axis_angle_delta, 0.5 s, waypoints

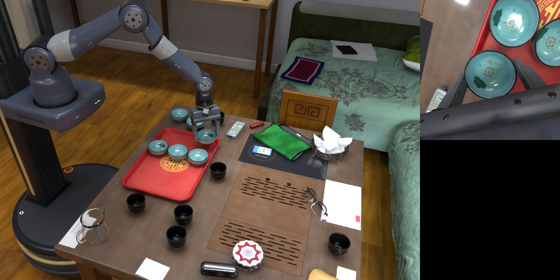R 600 198 69, 12 -13 -98, -73 -68 1, 81. Base. Camera 1055 -883 930, -30 74 -60, 92 38 1

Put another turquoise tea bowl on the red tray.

position: 0.0 0.0 -3.0; gripper: 7.5
base: 0.0 0.0 0.0
